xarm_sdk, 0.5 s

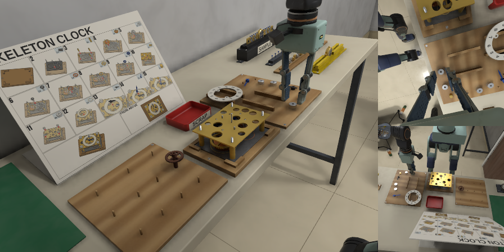R 391 -211 43, 0 0 -100, 100 -1 0, 31. Base. Camera 130 451 396, 60 -60 -53, -75 -65 -11
arm.set_servo_cartesian([391.3, -211.2, 42.6, 179.8, -0.2, 89.3])
arm.set_gripper_position(189)
base.move(0.0, 0.0, 0.0)

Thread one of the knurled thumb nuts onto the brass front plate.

arm.set_servo_cartesian([390.8, -211.3, 24.9, 180.1, 0.2, 89.3])
arm.set_gripper_position(84)
